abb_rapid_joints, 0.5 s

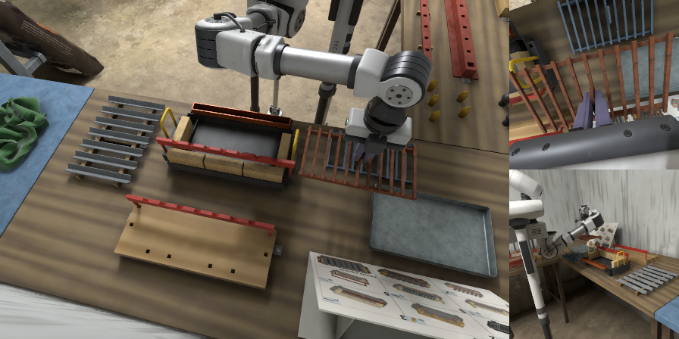R joints 10 112 -78 93 -67 100 -102, 618 329 206, 0 0 -100, -17 99 0, 6. Torso joints 515. Base. Camera 1013 267 770, -42 -22 -88, -41 91 -3
MoveAbsJ [9.7,112.0,-78.2,93.4,-67.0,99.8,-101.7], vmax, fine, tool0;
g_MoveTo 5.9;
Set_torso [514.8];
Set_base [0.0,0.0,0.0];

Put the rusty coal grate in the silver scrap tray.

MoveAbsJ [-9.9,109.8,-86.1,74.9,-72.1,98.2,-102.3], vmax, fine, tool0;
g_MoveTo 0.0;
